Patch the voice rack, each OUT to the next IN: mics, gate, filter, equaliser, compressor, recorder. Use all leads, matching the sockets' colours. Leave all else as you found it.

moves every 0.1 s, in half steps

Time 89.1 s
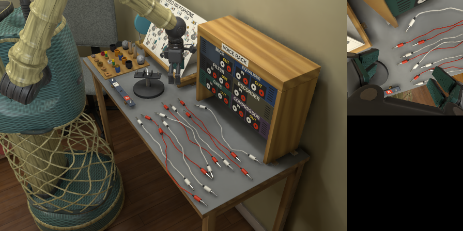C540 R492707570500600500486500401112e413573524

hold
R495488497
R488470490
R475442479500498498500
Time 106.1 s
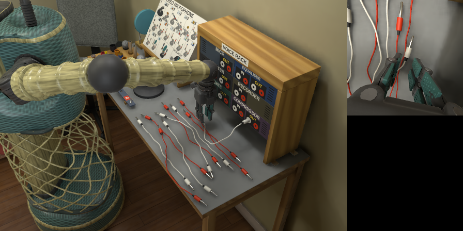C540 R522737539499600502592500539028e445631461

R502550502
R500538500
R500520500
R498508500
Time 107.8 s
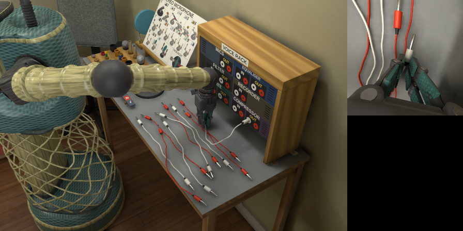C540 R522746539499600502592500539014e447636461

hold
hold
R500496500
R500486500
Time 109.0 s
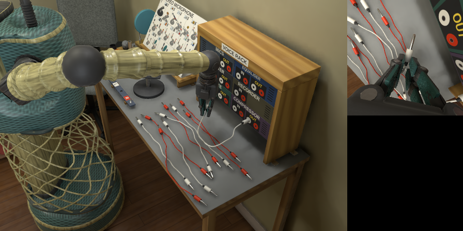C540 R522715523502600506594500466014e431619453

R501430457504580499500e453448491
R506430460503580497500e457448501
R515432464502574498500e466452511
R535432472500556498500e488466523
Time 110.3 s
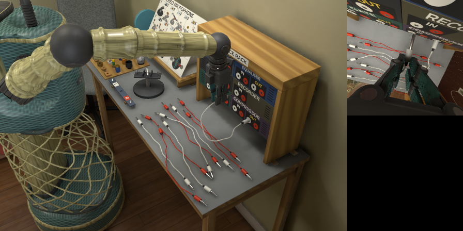C540 R533694514508599506552501414014e425607458

R507500513500504500500
R509500514500504498500
R511500512500504498500
R510502510
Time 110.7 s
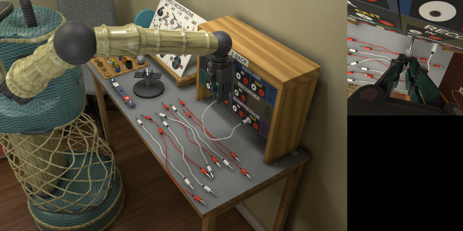C540 R535695516509599505549500413014e426606460

R512508510
R514506509
R512498510
hold
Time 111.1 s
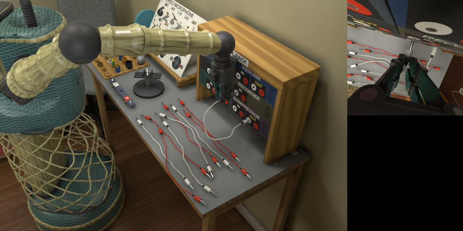C540 R538695518509599505549500413014e429607463

hold
hold
R505500505506498491500
R512502510510498481500
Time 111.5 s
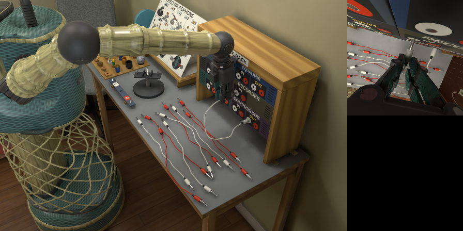C540 R538696518513599507549500413014e429607462

R519502512514500479500
R524502515512500481500
R531500520509500484500e502512489
R536500523e513510503
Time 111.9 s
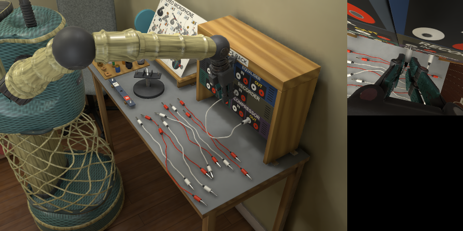C540 R541696520522597513549500413014e426608458

R526502519e517508511
R524502517e515506513
Re509506506
hold
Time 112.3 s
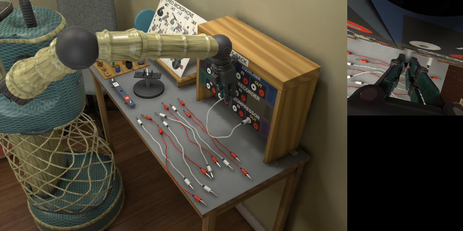C540 R543696521522597513549500413014e428609459

R510502508
R505502505
R503502505
hold
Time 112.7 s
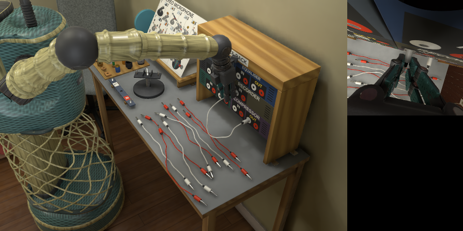C540 R543696521523596513549500413013e428609458

hold
R503500503500500500510
R500498502500500500508
R496492499
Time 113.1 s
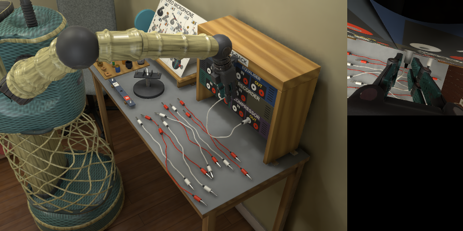C540 R543696521523596513549500413022e428609459

R489480494
R477458487
R466440483500498500506
R444434485498486502500e449482464
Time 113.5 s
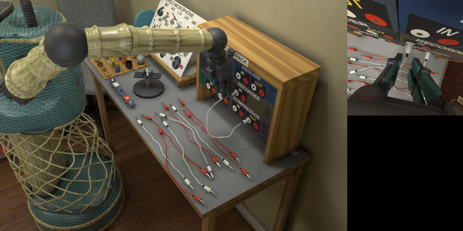C540 R537686518523596514551500414027e422605456

R428448497497472505500e452492457
R430494525495452507500e479508470
R441542559493436508500e516526488
R455570577490428508500e542536505
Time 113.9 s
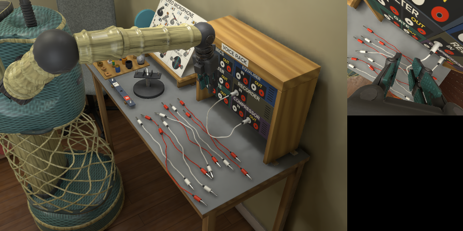C540 R522688525513598516579499439028e417606449

R462574580490426508500
R462574580489426506500
R462574584489426504500
R463574586488426502500e559534539
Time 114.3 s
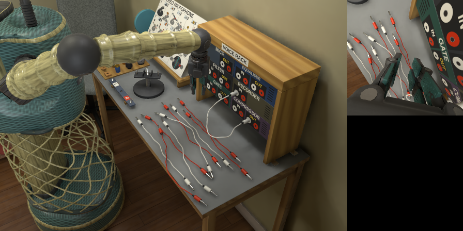C540 R514704543502599511600499491028e429612456

R463572587490426502500
R461574588490428500500
R462576590491434498500
R463578586493450497500e550528553
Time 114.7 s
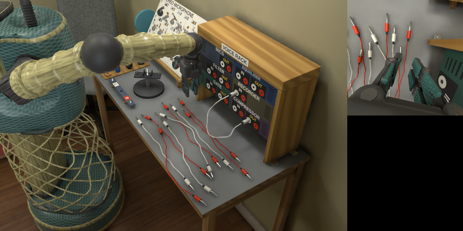C540 R506720562499600503591500541028e441618467

R464580571498470498500e542528546
R474568542500486498500e529524531
R486548519e517518515
R495524505
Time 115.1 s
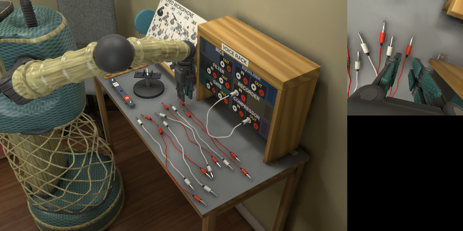C540 R501733570499600501586500550028e448624475

hold
R500500500
hold
R500502502
R498518509
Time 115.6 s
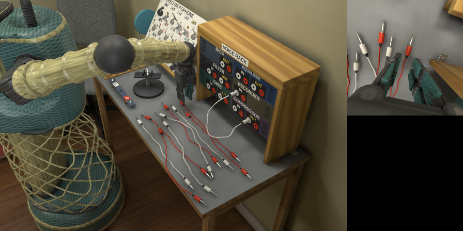C540 R501734570499600502587500550028e448624475

R495534515
R495544517
R498544511e519524512
R499534504
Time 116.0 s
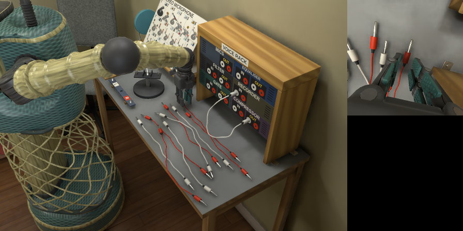C540 R501742573499600501587500550028e452628479

R500524500
R503512493
R507504486
R508504488
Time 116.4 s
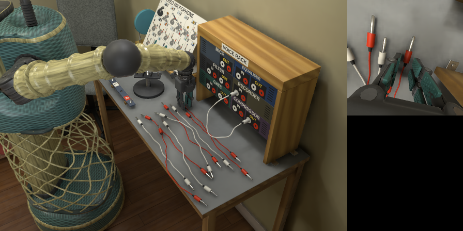C540 R502746571499600501587500550028e453630478

R503508495
hold
R498502502
hold
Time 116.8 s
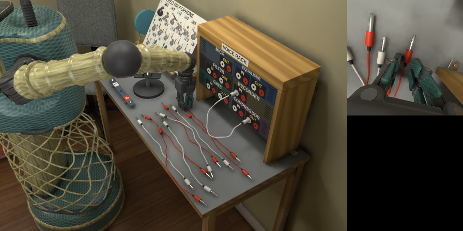C540 R502747571499600501587500550028e453630478

R500500500
hold
hold
R500500500500498500472
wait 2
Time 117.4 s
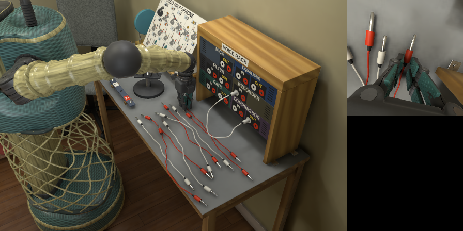C540 R502747571499600501586500551013e453630478

hold
R496494499
R491488496
R488470482500504500500
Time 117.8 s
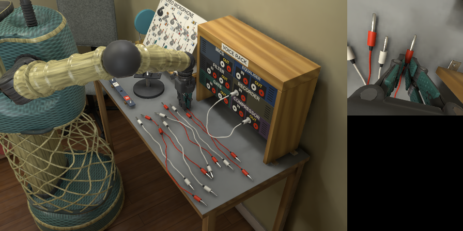C540 R501746571499600501586500551013e452629477

R487446460500510502500e464474456
R493434438500526502500e453466444
R505440425500552500500e448460448
R516448423498570500500e451458459
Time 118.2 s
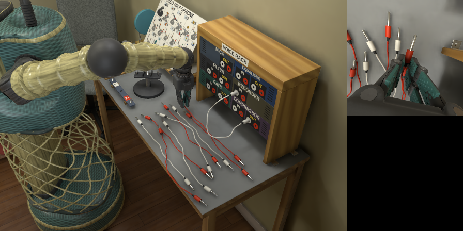C540 R500734558500600502595499531013e443622467

R522458428498576502500e457462470
R524462431498576500500e461464480
R525464435498574500500e464466485
R526464437498574500500e467466491
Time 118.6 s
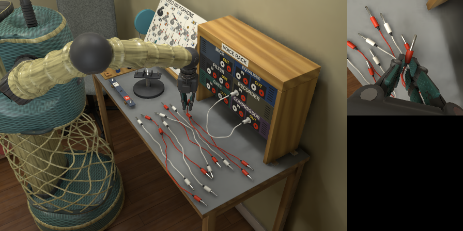C540 R505725543500600502597500475013e434614461

R528464441498576500500e471466496
R531466442498576500500e476468501
R537464445498574500500e479470507
R551466452498562500500e493482514
